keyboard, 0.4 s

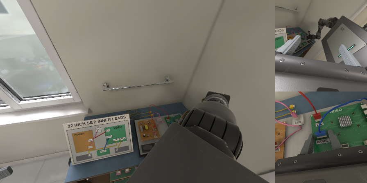R 302 723 456, -14 64 75, 98 0 18, 40. L -275 250 3, 86 7 51, 49 -38 -78, 110. Base. Head -46 38. Camera 785, 0 61 79, 100 0 0

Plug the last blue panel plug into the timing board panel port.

R> d3 r15 s17
